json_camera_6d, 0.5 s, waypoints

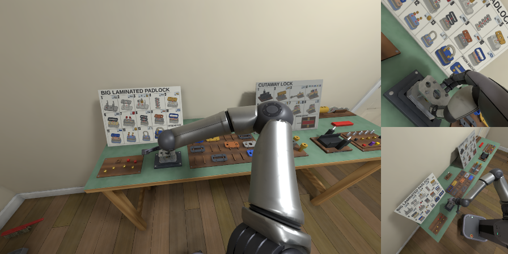R -102 118 605, -4 77 63, -11 -63 76, 35, tips 13 17 104, 20 64 105, 5 64 105, -8 36 47. Base. Head -32 40. Camera 544, 0 -77 -64
{"arm": {"position": [-0.102, 0.118, 0.605], "rotation": [-0.993, 0.039, -0.114, -0.112, -0.634, 0.765], "gripper": 0.035, "thumb": [0.013, 0.017, 0.104], "index": [0.020, 0.064, 0.105], "middle": [0.005, 0.064, 0.105], "ring": [-0.008, 0.036, 0.047]}, "base": [0.000, 0.000, 0.000], "head": [-0.559, 0.697]}

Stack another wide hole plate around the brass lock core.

{"arm": {"position": [-0.102, 0.128, 0.614], "rotation": [-0.993, 0.038, -0.114, -0.112, -0.635, 0.764], "gripper": 0.020, "thumb": [0.015, 0.039, 0.098], "index": [0.019, 0.052, 0.103], "middle": [0.005, 0.054, 0.102], "ring": [-0.008, 0.036, 0.047]}, "base": [0.000, 0.000, 0.000], "head": [-0.556, 0.697]}
